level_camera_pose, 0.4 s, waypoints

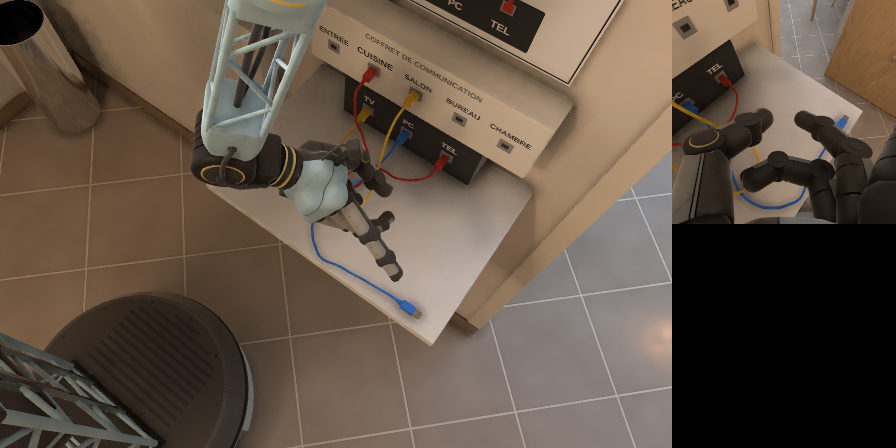R 86 746 388, 78 62 4, 2 4 -100, 24, tips 0 -25 175, 30 126 156, 0 23 178, -30 -26 120. Camera 1780, 2 91 42, 100 -2 0
R522687347578562504502504400024t500500500i500500500m500500500r500500500

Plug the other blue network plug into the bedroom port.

R521703329572562469458503409024i500500499m500499499r500500501
